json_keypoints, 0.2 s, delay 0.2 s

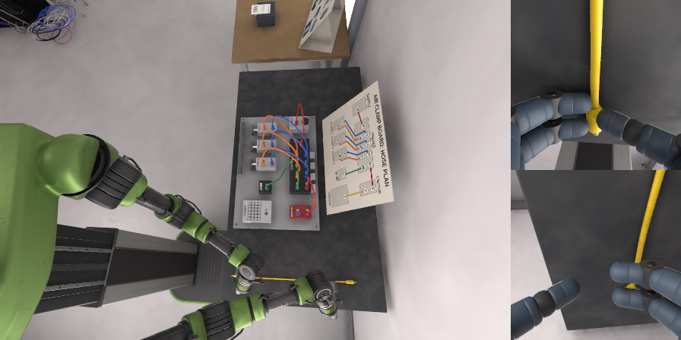R 719 -71 859, 33 9 -94, -11 99 5, 24, tips 0 -21 130, 12 20 130, -12 20 130. L 326 -23 824, -33 9 -94, -11 -99 -5, 4, tips 0 9 127, 12 -12 130, -12 -12 132. Base. Camera 530 49 2014, -12 33 -94, 99 5 -11
{"right": {"points": [678.7, -81.5, 971.7, 721.4, -92.9, 857.9, 716.4, -49.0, 860.3], "thumb": [0.0, -21.4, 129.6], "index": [11.5, 19.6, 130.5], "middle": [-11.5, 20.4, 130.2]}, "left": {"points": [365.9, -33.6, 936.4, 324.5, -35.2, 823.1, 327.1, -11.4, 824.4], "thumb": [0.0, 9.1, 127.4], "index": [11.5, -11.7, 130.2], "middle": [-11.5, -12.4, 131.5]}, "base": [0.0, 0.0, 0.000]}

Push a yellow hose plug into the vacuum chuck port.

{"right": {"points": [678.7, -81.3, 971.7, 721.3, -92.7, 857.9, 716.4, -48.8, 860.3], "thumb": [0.0, -20.6, 129.6], "index": [11.5, 20.0, 130.4], "middle": [-11.5, 19.9, 130.4]}, "left": {"points": [362.1, -33.8, 941.8, 320.6, -33.4, 828.8, 322.8, -13.6, 829.8], "thumb": [0.0, -2.5, 120.2], "index": [11.5, -3.0, 125.5], "middle": [-11.5, -0.1, 124.7]}, "base": [0.0, 0.1, 0.000]}
